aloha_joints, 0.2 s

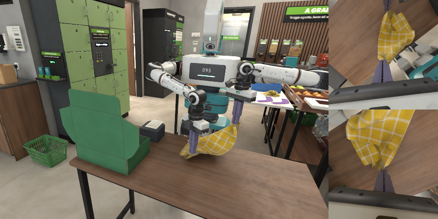R joints 94 1 -105 71 98 -77 104, 486 41 79, 1 1 -100, 57 82 1, 2. L joints 97 56 -82 134 102 -97 -132, 315 201 192, 0 0 -100, -51 -86 0, 2. Torso joints 402. Base. Camera 1186 205 558, -85 -38 -36, -42 91 2
[1.685, 0.982, -1.433, 2.341, 1.775, -1.693, -2.299, 0.02, 1.637, 0.016, -1.833, 1.246, 1.713, -1.338, 1.811, 0.02, 0.402, 0.000, 0.000, 0.000]

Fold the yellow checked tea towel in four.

[1.721, 1.001, -1.398, 2.301, 1.832, -1.739, -2.354, 0.02, 1.707, 0.080, -1.826, 1.347, 1.763, -1.360, 1.944, 0.02, 0.401, 0.000, 0.000, 0.000]
